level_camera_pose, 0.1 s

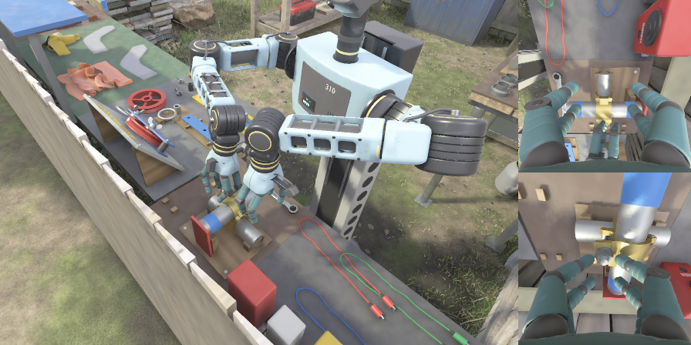R -92 661 570, -14 98 -16, 75 0 -66, 27, tips 19 -21 131, 19 21 131, -19 22 131, -19 -21 131. L 22 593 473, 0 100 0, -72 0 -69, 70, tips 18 43 131, 19 -43 132, -19 -43 131, -19 43 132. Base. Camera 809, 2 72 70, 100 -2 0
R477665392486598484575500434027t500500500i500500500m500500500r500500500 L505648368500600500428500431070t500500500i500500500m500500500r500500500 B500500500

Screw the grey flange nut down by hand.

R479665392498598479600500492026i500499500 Lm500499500r500501500
